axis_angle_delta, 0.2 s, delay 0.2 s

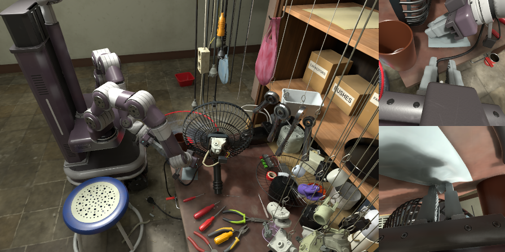R 472 -318 20, 44 56 -71, -77 64 3, 16. L 336 -272 81, 71 -44 -55, -54 -84 -1, 20. Camera 280 -1108 915, 16 75 -64, 98 -20 0

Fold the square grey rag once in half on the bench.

right position: -0.4 0.3 -0.2; rotation: 0.46 0.89 0.03 0.2; gripper: 1.3
left position: 0.0 0.0 0.0
